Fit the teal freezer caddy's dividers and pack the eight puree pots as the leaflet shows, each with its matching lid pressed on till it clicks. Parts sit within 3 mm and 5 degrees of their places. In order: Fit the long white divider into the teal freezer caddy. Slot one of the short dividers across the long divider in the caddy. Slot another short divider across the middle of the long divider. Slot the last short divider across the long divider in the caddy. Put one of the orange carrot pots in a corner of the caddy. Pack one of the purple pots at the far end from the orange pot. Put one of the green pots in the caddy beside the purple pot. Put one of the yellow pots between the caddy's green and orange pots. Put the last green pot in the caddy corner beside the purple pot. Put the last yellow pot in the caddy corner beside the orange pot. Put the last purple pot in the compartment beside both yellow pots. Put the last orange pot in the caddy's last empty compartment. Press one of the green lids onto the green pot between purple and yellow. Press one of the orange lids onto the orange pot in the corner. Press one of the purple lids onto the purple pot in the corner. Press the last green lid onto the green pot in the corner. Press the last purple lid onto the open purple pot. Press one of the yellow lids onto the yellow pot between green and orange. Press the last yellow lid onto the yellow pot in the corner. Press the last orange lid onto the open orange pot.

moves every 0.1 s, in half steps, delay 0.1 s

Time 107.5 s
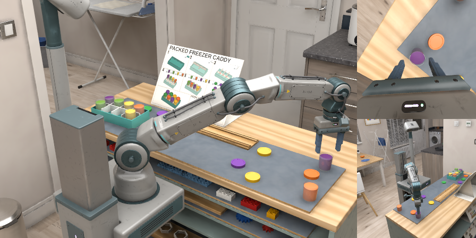C526 R623710598500600500402500483065e538644577

R498536501
R500522500
R500508500
hold
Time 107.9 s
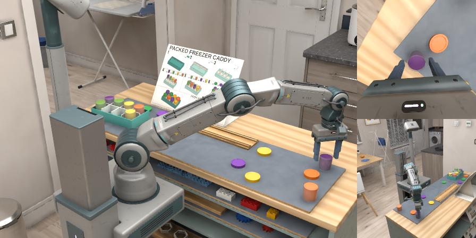C526 R622716598500600500402500483065e538645576

R498500501500500500469
R500500500
hold
hold
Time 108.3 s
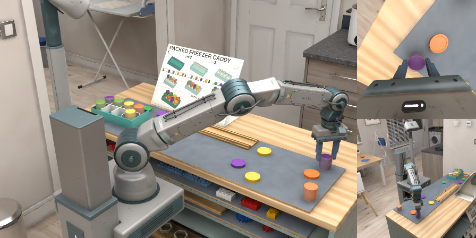C526 R622716598500600500402500483047e538645576

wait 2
R500492500
R495482502
R466468517
R433462532e454420490
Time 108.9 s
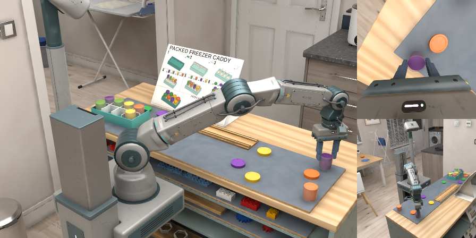C526 R622714599500600500402500483047e536641576

R408466545e439406490
R397480548e436414498
R394488552
R392488552
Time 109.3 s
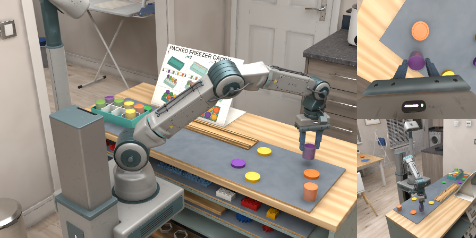C526 R603709608500600500402500483047e523623576

R394486552
R394488552
R394488552
R394488552
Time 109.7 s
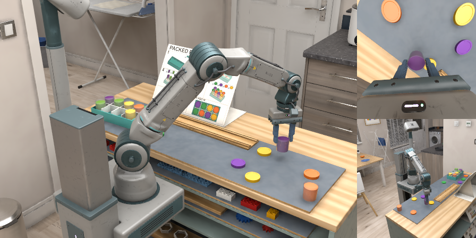C526 R581706619500600500402500483047e510611579

R395488553
R396488553500500500500
R395488553
R394488552
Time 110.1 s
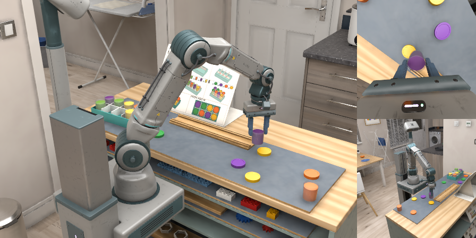C526 R560704630500600500402500483047e497603582

R394488552
R396488551
R396488551
R395488553
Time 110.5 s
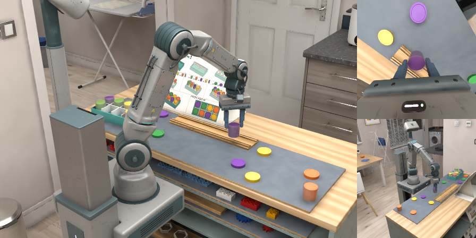C526 R538702641500600500402500483047e485598585

R395488553
R394488552
R396488551500500500500
R396488553
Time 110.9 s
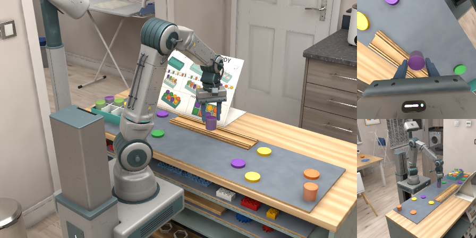C526 R516700652500600500402500483047e475596587

R395488553
R395490553
R396488551e489500514
R396488553
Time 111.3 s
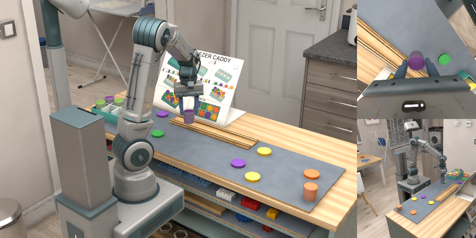C526 R495697663500600500402500483047e471595590

R396488553
R395490553
R395490553
R395488553
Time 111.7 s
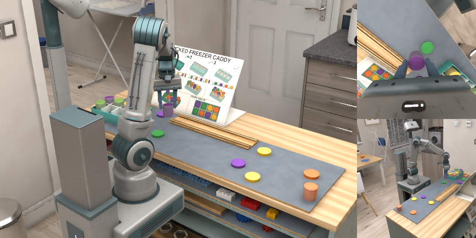C526 R473695674500600500402500483047e470597596

R395488553502500499500
R395490553
R395494553
R395498553
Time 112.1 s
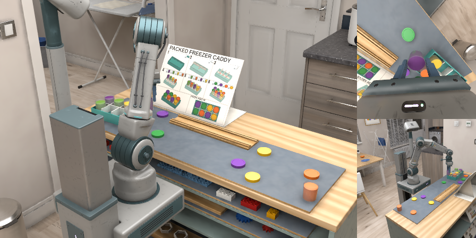C526 R451693685500600500402500483047e469600607

R396500553
R399500549
R416508542
R437514530
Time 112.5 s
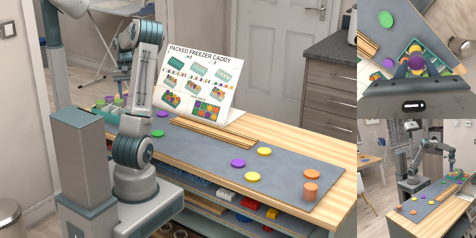C526 R431693695500600500402500483047e465606621

R468512516
hold
hold
hold
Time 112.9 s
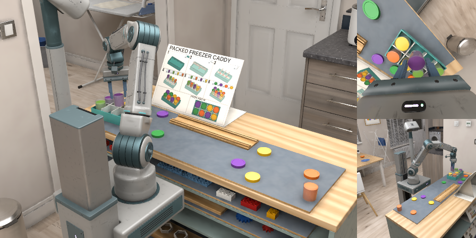C526 R424695698500600500402500483047e463608624

hold
R500526500
R503554501e508516523
R503570501e509522529
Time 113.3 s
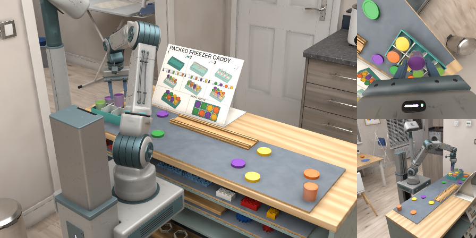C526 R425698698500600500401500483047e464609626

R503564501
R499544498
R500522500
R500508500
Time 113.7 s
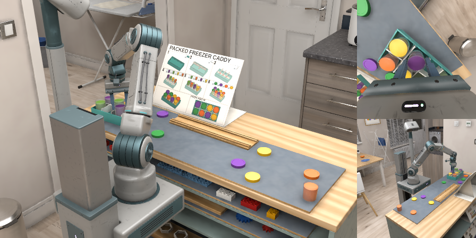C526 R425710698500600500401500483047e465612630

R500506500500498500518
hold
hold
hold
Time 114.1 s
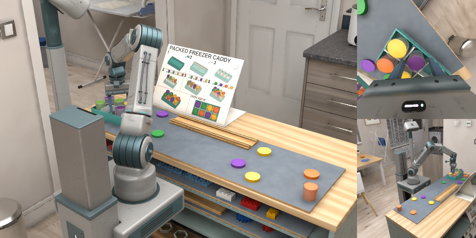C526 R425711698500600500402500482065e465613630

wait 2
R502474499
R506450495
R530446474
R559464450
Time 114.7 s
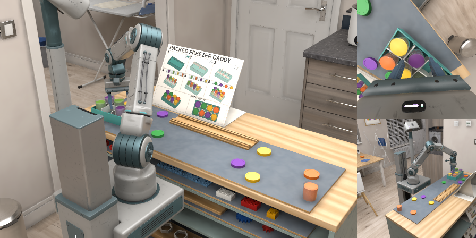C526 R425704698500600500402500482065e465609625

R584482432
R591494424
R592502422
R592504422
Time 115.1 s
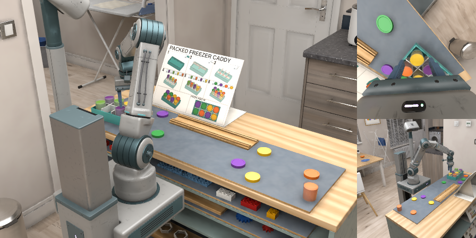C526 R442701684500600501402500482065e468600608

R592504422
R592504422498502501500
R593504424
R593504424
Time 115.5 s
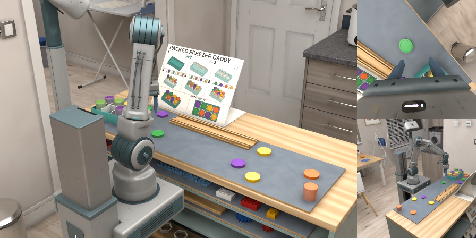C526 R461702668499600501402500482065e465595592

R591504424
R590502423
R592502422
R592504422
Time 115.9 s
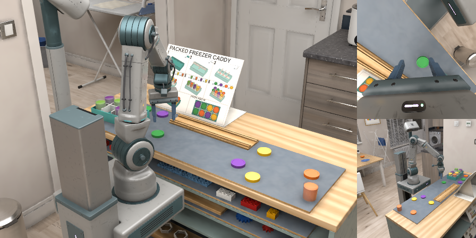C526 R480703652500600501402500483065e459593582

R590504423
R591504424
R591502424500500500500
R593504424
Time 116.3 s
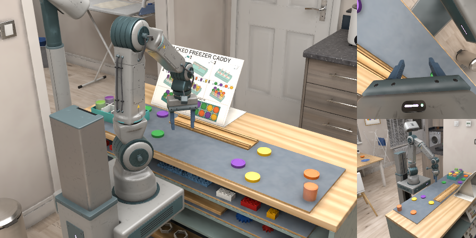C526 R499704637500600500402500483065e457592579

R593504424
R593504424
R593504424
R593504424
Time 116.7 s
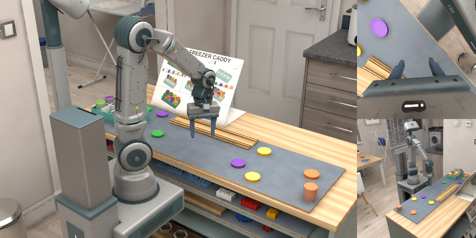C526 R518705621500600501402500483065e462593578

R594504425
R594504425e556508488
R593504424
R595504423500500500500
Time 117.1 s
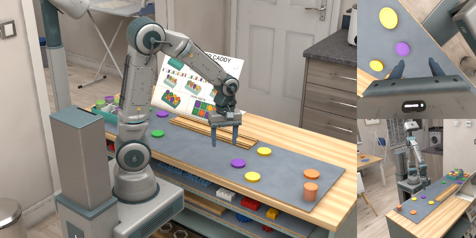C526 R537705605500600500402500483065e473594576

R593504424
R592504426
R593504424
R593504424
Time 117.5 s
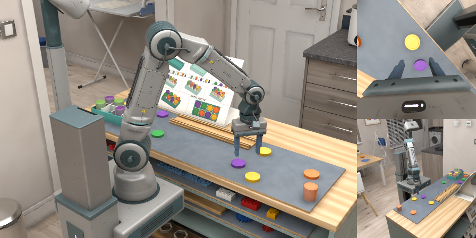C526 R556706589500600501402500482065e487598572

R593504424
R594504425
R593504424
R593504424
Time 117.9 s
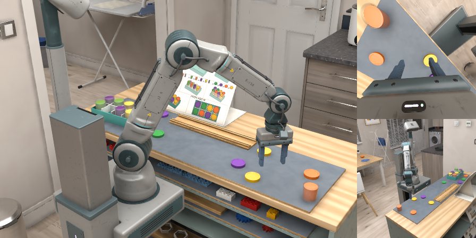C526 R575707573500600500402500482065e501605566

R591504424
R588504428
R572504441
R553502457
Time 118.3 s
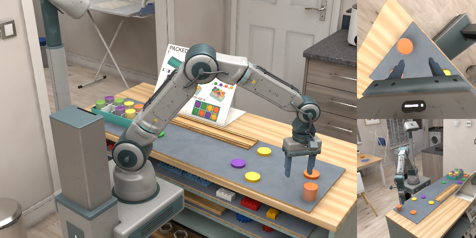C526 R593708558500600500402500482065e513615560

R529500476
hold
hold
hold
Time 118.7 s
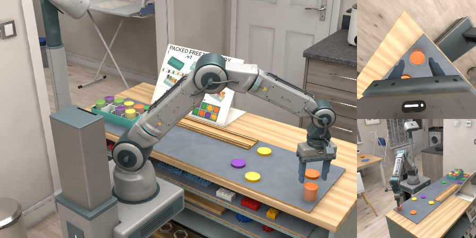C526 R598708554500600500402500482065e516617559

hold
R498516501
R496534500
R496542500
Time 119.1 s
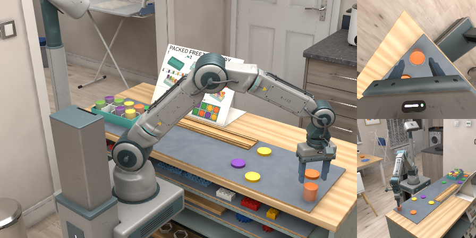C526 R598710554500600500402500482065e517618559

R499536498
R500522500
hold
hold
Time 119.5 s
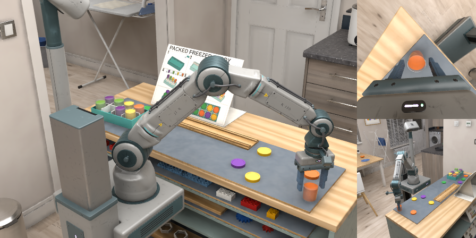C526 R598716554500600500402500482065e518619558

R500498500500500500469
hold
hold
hold
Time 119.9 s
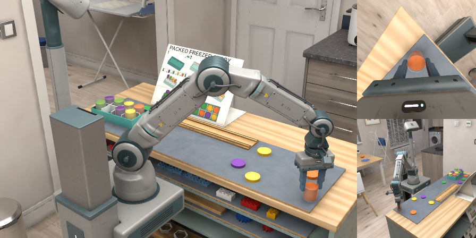C526 R598716554500600500402500482047e518619558

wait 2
R500492500
R495482504
R471468524
R443462545
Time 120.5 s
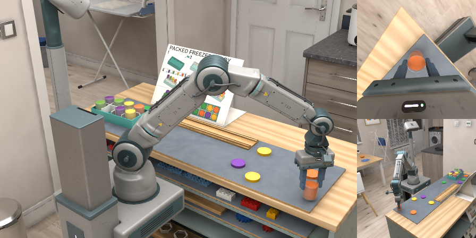C526 R596713555500600500402500483047e516617559

R421466564
R414480571
R411488575
R410488573
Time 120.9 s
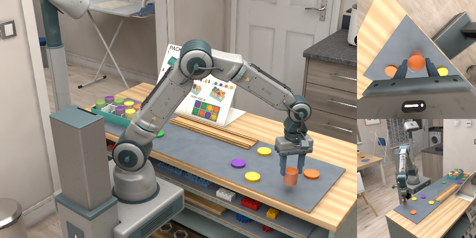C526 R579708569501600500402501482047e502606566

R410488573
R410488573
R410490573
R410488573
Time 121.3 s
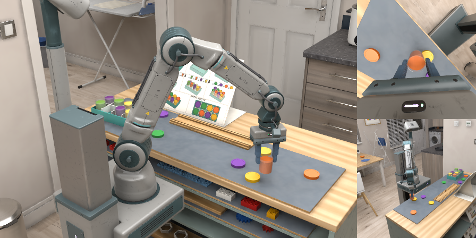C526 R561706584501600500402501482047e488599572

R412488572
R412488572
R410490573
R410488573
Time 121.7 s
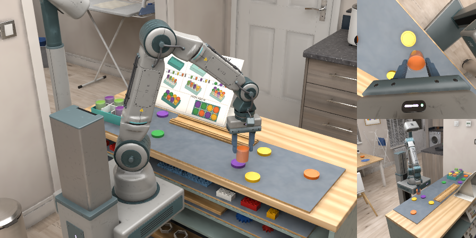C526 R542704599500600500402500482047e474594575

R412488572
R412488572
R413490574
R411488575
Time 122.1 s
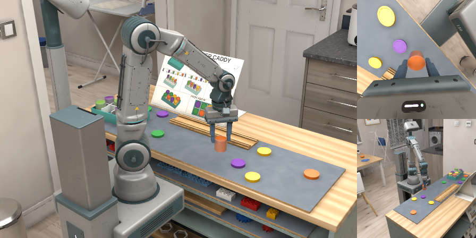C526 R524702614500600500402500482047e462593577

R412488572
R412488572500500500500
R412490572
R412490572
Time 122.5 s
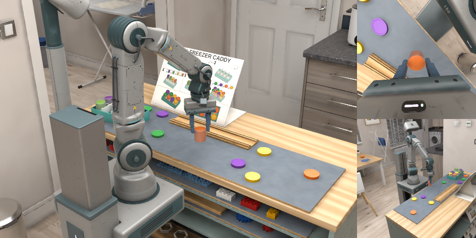C526 R506699629501600500402501482047e454592577

R412488572
R413488574
R413488574
R413490574
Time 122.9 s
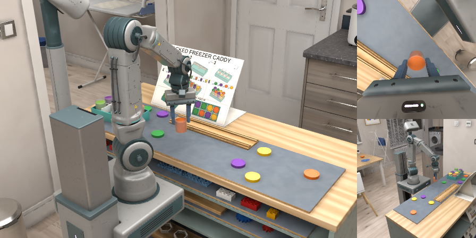C526 R488697644500600500402500482047e452592578

R413488574500500500500
R413490574
R413490574
R413490574e546508545
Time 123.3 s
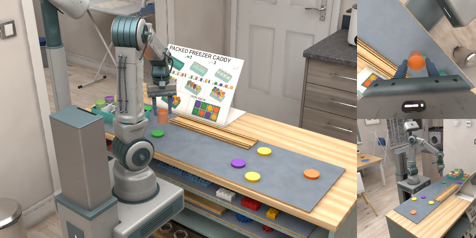C526 R470695660500600500402500483047e458593584

R411488575e550514554
R413488574e546518565
R411490575502500499500e535522574
R411494575
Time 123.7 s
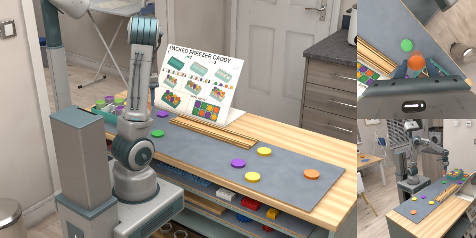C526 R451693675500600500402500483047e467596597

R411496575
R411498575
R411500575
R410500573
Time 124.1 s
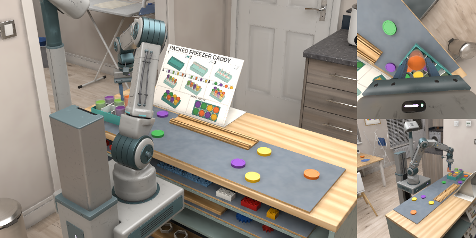C526 R433692690500600500402500483047e468604615

R412500572
R415500571
R429508558
R449514542
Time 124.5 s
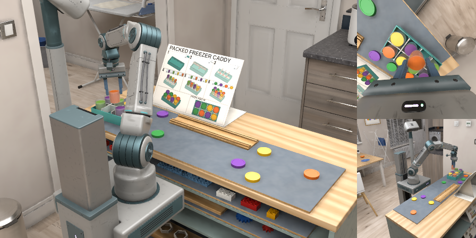C526 R416693704500600499402500483047e462613632

R475512522
R491504509
hold
hold
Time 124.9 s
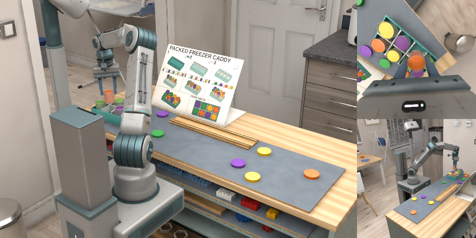C526 R412695707500600500402500483047e459616635

hold
R501514497
R499532498
R499550498e505514515
R500554500e505518517
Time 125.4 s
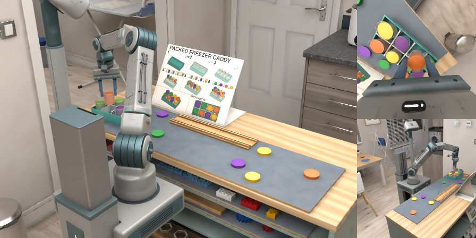C526 R412699707500600500402500483047e460617637

R502550499e505516515
R502542499
R500528500
R500518500
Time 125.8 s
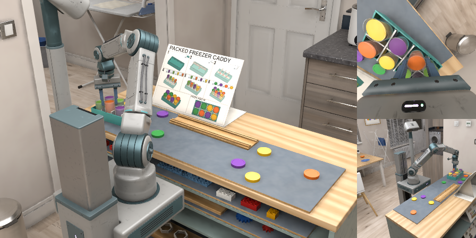C526 R412709707500600500402500483047e460620639

R500508500
R500504500500500500518
hold
hold
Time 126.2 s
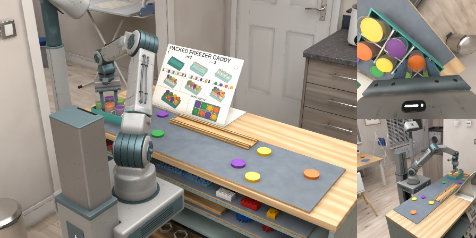C526 R412711707500600500402500483065e460621640

hold
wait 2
R499476498
R505452502500500500503
R533446516
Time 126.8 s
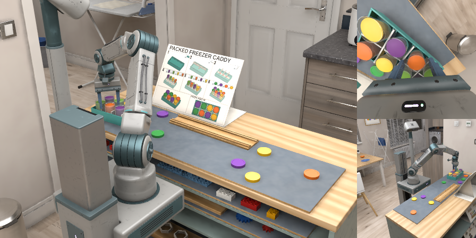C526 R412708707500600500402500483065e460619638

R566464534
R590484550
R599498555
R601510554e544530520
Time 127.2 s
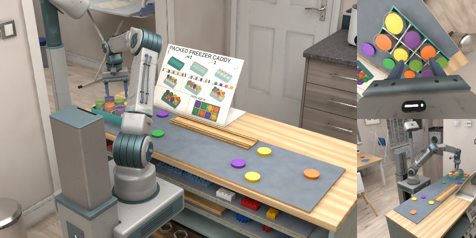C526 R426701714500600500402500483068e466621639

R598520553e542536525
R587544547e536542528
R570566539e528544529
R550568528e522538525
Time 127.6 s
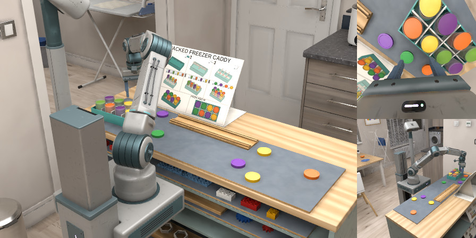C526 R445707724500600500402499483068e474629644

R531554517
R514528507
R505512502
hold
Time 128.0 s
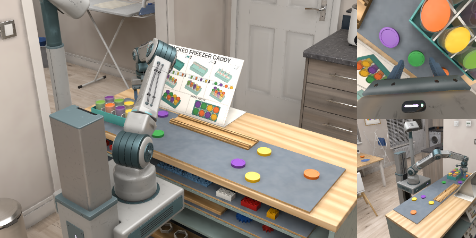C526 R451717728500600500402500483068e476633647

hold
hold
R499516503
R499532507
R499540507
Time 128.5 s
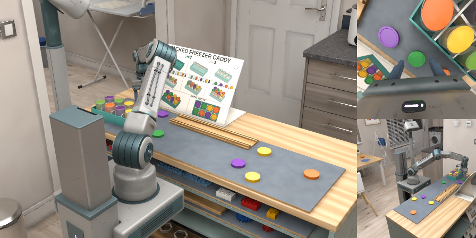C526 R451720728500600500401500483068e476634648

R499532503
R499518498
hold
hold
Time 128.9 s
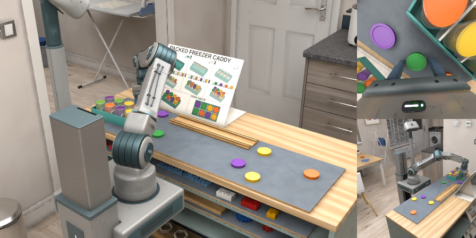C526 R450725729500600500401500483068e476636649

R500500500500500500471
hold
hold
hold
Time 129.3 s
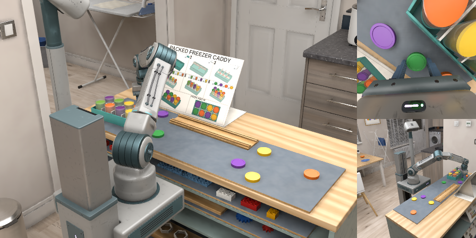C526 R450725729500600500401500483053e476636649

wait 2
R500492500
R500478500
R500448500
R497422497
R477410493
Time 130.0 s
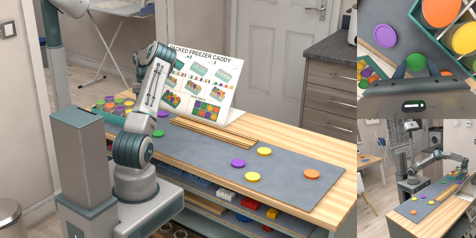C526 R450718729500600500401500483053e475633647

R454416485
R429434479
R416454474e466478489
R408472471
